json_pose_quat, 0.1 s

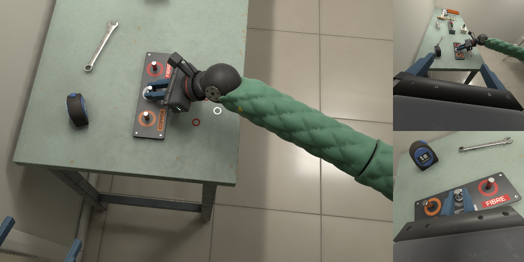R 782 168 25, 40 72 -57, 88 -48 0, 19. L 447 400 262, 81 -50 -30, -53 -85 -1, 110. Camera 308 176 942, 35 -9 -93, -25 -97 0
{"right": {"position": [0.782, 0.168, 0.025], "rotation": [0.236, -0.762, -0.451, -0.400], "gripper": 0.019}, "left": {"position": [0.447, 0.400, 0.262], "rotation": [0.160, 0.773, -0.226, 0.571], "gripper": 0.110}}

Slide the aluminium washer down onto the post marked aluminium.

{"right": {"position": [0.782, 0.167, 0.025], "gripper": 0.033}, "left": {"position": [0.447, 0.399, 0.262], "rotation": [0.159, 0.773, -0.226, 0.571]}}
